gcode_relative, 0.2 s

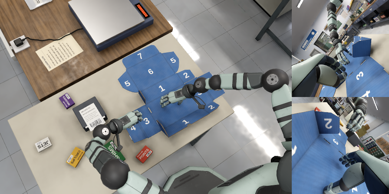R 535 4 21, 6 15 -99, 28 95 16, 73, tips 12 -3 105, 18 82 105, 3 82 105, -10 82 102. L 514 198 83, 7 -42 -91, -14 90 -42, 3, tips 15 -38 101, 17 -53 105, 3 -54 105, -10 -54 102. Base. Camera 211 340 1210, 32 -19 -93, -45 -89 3

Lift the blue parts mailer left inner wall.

T1 G91 G1 X0.6 Y-0.2 Z-0.4 A0.0 B0.0 C0.0 S56.5
T1 M100 (thumb) 1.0 0.6 0.1
T2 G91 G1 X0.6 Y-0.2 Z-0.3 A0.0 B0.0 C0.0 S6.7
T2 M100 (thumb) -1.6 11.2 3.6
M100 (base) 0.1 -0.3 0.0
